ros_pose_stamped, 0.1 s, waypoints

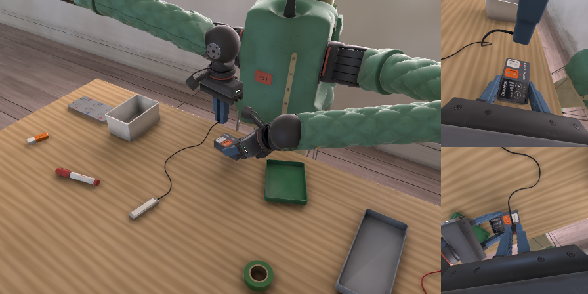R 507 -67 993, -1 0 -100, -37 -93 0, 11. L 515 -21 911, -29 -71 -64, -93 37 0, 55. Camera 1246 217 1541, -72 -28 -64, -37 93 1
right_pose: {position: {x: 0.5074, y: -0.0670, z: 0.9930}, orientation: {x: -0.982, y: 0.188, z: 0.003, w: 0.000}}
right_gripper: {position: 0.0108}
left_pose: {position: {x: 0.5150, y: -0.0206, z: 0.9106}, orientation: {x: 0.509, y: -0.749, z: 0.236, w: 0.352}}
left_gripper: {position: 0.0546}

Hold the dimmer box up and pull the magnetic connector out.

right_pose: {position: {x: 0.5076, y: -0.0667, z: 0.9935}, orientation: {x: -0.982, y: 0.189, z: 0.001, w: -0.003}}
right_gripper: {position: 0.0000}
left_pose: {position: {x: 0.5149, y: -0.0206, z: 0.8769}, orientation: {x: 0.507, y: -0.752, z: 0.236, w: 0.349}}
left_gripper: {position: 0.0446}
